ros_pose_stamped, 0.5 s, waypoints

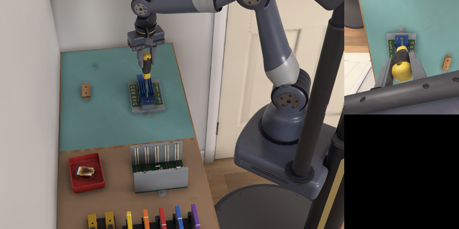R 520 129 221, 1 1 -100, 54 84 1, 31. Base. Camera -256 1214 1245, 38 -61 -69, -85 -53 0
pose: {position: {x: 0.5204, y: 0.1295, z: 0.2208}, orientation: {x: 0.284, y: 0.959, z: 0.005, w: 0.002}}
gripper: {position: 0.0311}
base: {forward: 0.0000, left: 0.0000, turn_left: 0.000}

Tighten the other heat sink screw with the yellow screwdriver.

pose: {position: {x: 0.5212, y: 0.1266, z: 0.2221}, orientation: {x: -0.294, y: 0.956, z: 0.001, w: 0.003}}
gripper: {position: 0.0000}
